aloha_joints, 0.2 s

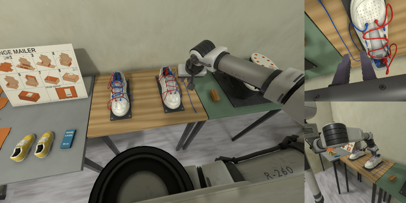R joints 95 109 -92 119 -89 59 -144, 677 -252 170, 40 -7 -91, 14 99 -2, 21. Torso joints 616. Base. Head -9 54. Camera 242 -12 618, 59 -10 -80, -16 -99 0
[1.654, 1.907, -1.608, 2.085, -1.552, 1.032, -2.515, 0.19, 0.616, 0.000, 0.000, 0.000, -0.164, 0.934]

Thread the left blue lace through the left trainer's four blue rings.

[1.653, 1.871, -1.671, 1.982, -1.429, 1.204, -2.693, 0.19, 0.616, 0.000, 0.000, 0.000, -0.164, 0.934]
